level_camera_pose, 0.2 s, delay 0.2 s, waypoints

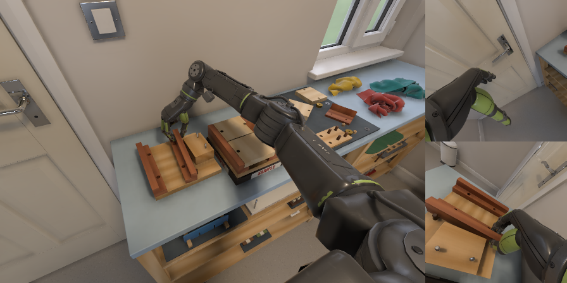R -123 447 504, 0 100 -7, -92 -3 -40, 14, tips 15 32 124, 24 60 125, 6 61 125, -10 43 56, -22 42 51. L -500 196 177, 1 100 0, 45 0 -89, 96, tips 15 12 123, 21 -106 124, 4 -106 125, -13 -107 122, -28 -104 102. Base. Camera 512, 0 69 73, 100 0 0
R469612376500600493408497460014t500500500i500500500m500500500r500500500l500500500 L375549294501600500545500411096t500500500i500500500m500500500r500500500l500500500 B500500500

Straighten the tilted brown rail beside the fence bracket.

R469612376500600493409497459013t500499500i500501500m500501500 Lt500499500 B500499500
